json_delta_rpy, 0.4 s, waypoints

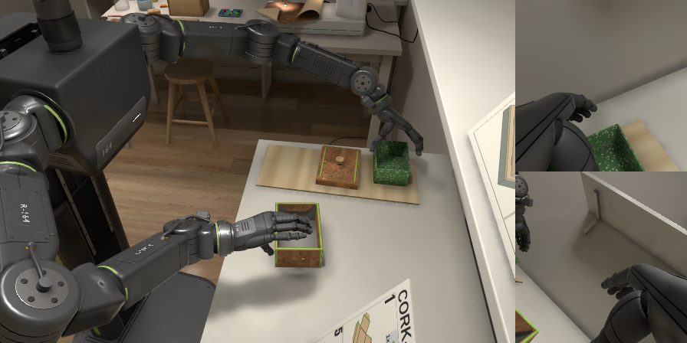R 506 -85 961, 63 35 -69, 61 32 72, 81, tips 12 -10 103, 18 89 104, 3 90 106, -11 90 102, -23 85 87. L 692 322 898, 6 -44 -90, -99 -14 0, 81, tips 13 19 98, 18 -98 99, 3 -99 100, -11 -99 96, -24 -96 80. Base. Camera 632 -608 1602, -25 71 -66, 95 30 -3

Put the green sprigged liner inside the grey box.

{"right": {"position": {"x": 0.4, "y": -0.4, "z": -0.3}, "thumb": {"thumb_x": 0.0, "thumb_y": 0.0, "thumb_z": 0.3}, "index": {"index_x": -0.1, "index_y": -0.8, "index_z": 0.3}, "middle": {"middle_x": 0.0, "middle_y": 0.2, "middle_z": 0.0}, "ring": {"ring_x": 0.0, "ring_y": 0.1, "ring_z": 0.0}, "little": {"little_x": -0.6, "little_y": 2.2, "little_z": -1.5}}, "left": {"position": {"x": -3.1, "y": 22.8, "z": -8.1}, "rotation": {"roll": 0.0, "pitch": 0.1, "yaw": -0.5}, "thumb": {"thumb_x": 0.0, "thumb_y": -2.0, "thumb_z": 1.0}, "index": {"index_x": 0.0, "index_y": 2.0, "index_z": 1.0}, "middle": {"middle_x": 0.0, "middle_y": 2.0, "middle_z": 1.0}, "ring": {"ring_x": 0.0, "ring_y": 2.0, "ring_z": 1.0}, "little": {"little_x": 0.0, "little_y": 2.0, "little_z": 2.0}}, "base": {"forward": 0.1, "left": -0.2, "turn_left": 0.0}}
